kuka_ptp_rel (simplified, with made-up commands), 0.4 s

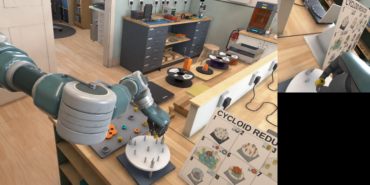R joints 97 82 -114 113 -134 78 -80, 463 -448 138, -1 -1 -100, 50 -86 0, 2, tips 15 36 124, 16 60 125, 6 45 62, -10 43 56, -22 42 51. Torso joints 774. Base. Camera -46 -775 659, 65 56 -51, 70 -70 12

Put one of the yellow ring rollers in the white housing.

PTP_REL {A1 -1.80, A2 9.47, A3 0.39, A4 0.11, A5 -2.44, A6 -5.91, A7 -6.40}
GRIP(0.0)
